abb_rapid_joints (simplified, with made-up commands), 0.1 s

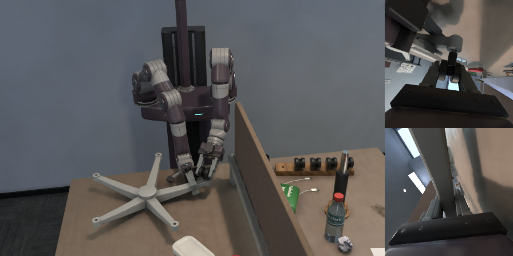R joints -32 54 59 55 19 -79 -82, 574 46 59, 97 23 0, -5 20 -98, 31. L joints -4 39 14 115 -23 -44 7, 564 90 124, 75 -33 -58, 39 92 -2, 45. Torso joints 649. Base. Camera 2008 120 1146, -87 -4 -49, -2 100 -5
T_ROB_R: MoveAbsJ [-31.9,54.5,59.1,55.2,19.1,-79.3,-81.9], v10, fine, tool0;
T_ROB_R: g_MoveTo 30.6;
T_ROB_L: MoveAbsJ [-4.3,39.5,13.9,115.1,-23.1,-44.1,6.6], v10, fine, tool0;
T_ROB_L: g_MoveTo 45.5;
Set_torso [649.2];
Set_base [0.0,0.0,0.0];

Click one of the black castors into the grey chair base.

T_ROB_R: MoveAbsJ [-31.7,53.9,59.1,55.6,18.9,-78.9,-82.1], v30, fine, tool0;
T_ROB_R: g_MoveTo 20.4;
T_ROB_L: MoveAbsJ [-4.3,40.3,14.1,114.5,-23.0,-44.3,6.3], v40, fine, tool0;
T_ROB_L: g_MoveTo 35.5;
